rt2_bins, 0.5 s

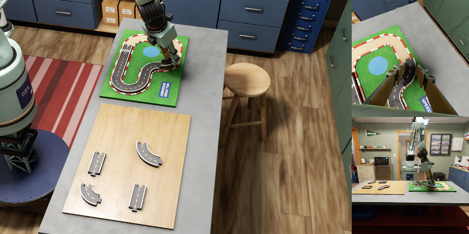R 738 248 67, 23 32 -92, 80 -60 -1, 44. Camera 903 -1192 1262, -6 67 -74, 99 14 5

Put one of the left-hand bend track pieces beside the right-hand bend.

0 128 128 126 128 128 128 204
